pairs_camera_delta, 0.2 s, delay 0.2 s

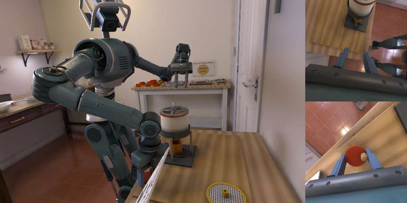R -15 259 596, -4 92 38, 71 -25 66, 52. L 152 -87 942, -8 98 -20, -94 -1 34, 40. Base. Camera 454, -9 -96 -27

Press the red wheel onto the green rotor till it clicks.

R: position x=+2 y=-39 z=+4 rotation rx=+0.9 ry=+11.7 rz=+3.2 grip=-10 | base forward=+0 left=+0 turn_left=+0.0
